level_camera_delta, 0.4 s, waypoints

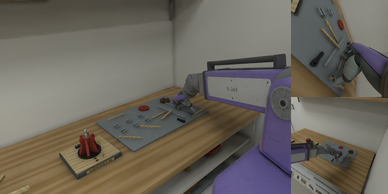R 160 464 942, 30 92 27, -68 0 73, 31, tips 15 13 108, 15 82 109, 6 36 86, -9 31 78, -18 32 70. Base. Camera 498, -3 37 93, 100 7 0

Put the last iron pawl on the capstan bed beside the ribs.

R499497496500500500501t500499500i500500500m500500500r500500499l500500501 B469547498
